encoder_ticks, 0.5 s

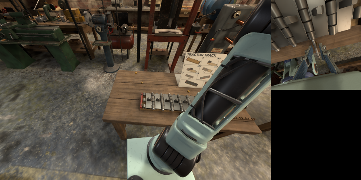R joints 43 24 -9 123 -7 42 -36, 226 -298 52, -20 3 -98, -17 -99 0, 27. Torso joints 358. Base. Camera -3 129 640, 64 -5 -77, -8 -100 0
2539,2318,1951,3448,1973,2530,1633,27,358,0,0,2048

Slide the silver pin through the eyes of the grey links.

2605,2258,1915,3537,1950,2488,1551,27,358,0,0,2048
